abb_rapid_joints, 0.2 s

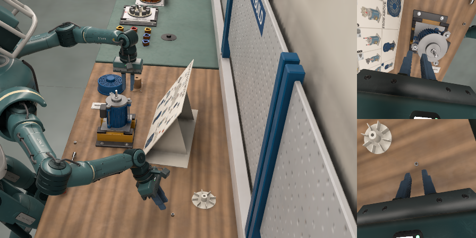R joints 81 92 -99 109 -125 59 70, 416 -535 54, 38 -32 -87, -63 -77 0, 25. L joints 99 -3 -81 59 -85 101 -62, 505 -60 237, -1 -2 -100, -82 57 0, 20. Torso joints 334. Base. Camera -164 -1517 1211, 44 69 -57, 86 -50 6
T_ROB_R: MoveAbsJ [80.6,92.1,-98.7,109.4,-125.1,59.3,69.5], vmax, fine, tool0;
T_ROB_R: g_MoveTo 24.9;
T_ROB_L: MoveAbsJ [99.1,-2.5,-81.0,58.7,-85.2,101.3,-62.0], vmax, fine, tool0;
T_ROB_L: g_MoveTo 20.0;
Set_torso [334.0];
Set_base [0.0,0.0,0.0];

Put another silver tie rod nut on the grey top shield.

T_ROB_R: MoveAbsJ [79.8,91.7,-99.2,108.6,-126.1,58.4,71.1], vmax, fine, tool0;
T_ROB_L: MoveAbsJ [99.3,0.9,-79.1,62.1,-84.0,101.7,-52.3], vmax, fine, tool0;
Set_torso [335.6];
Set_base [0.0,0.2,0.0];
